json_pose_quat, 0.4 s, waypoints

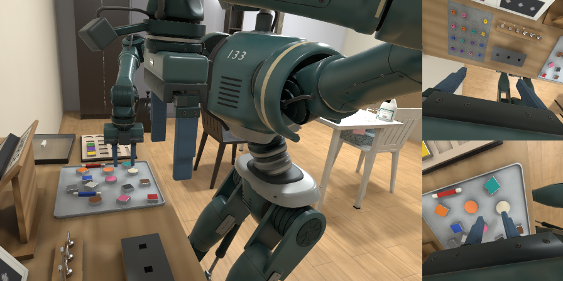R 328 -206 52, -1 -5 -100, -100 7 1, 39. L 333 316 309, 0 0 -100, 0 -100 0, 110. Base. Camera 428 661 455, -38 -86 -34, -92 37 9
{"right": {"position": [0.328, -0.206, 0.052], "rotation": [0.022, 0.683, -0.730, 0.017], "gripper": 0.039}, "left": {"position": [0.333, 0.316, 0.309], "rotation": [0.000, -1.000, -0.001, 0.000], "gripper": 0.110}, "base": [0.000, 0.000, 0.000]}

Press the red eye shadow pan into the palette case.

{"right": {"position": [0.272, -0.053, 0.051], "rotation": [0.002, 0.663, -0.749, -0.001]}}
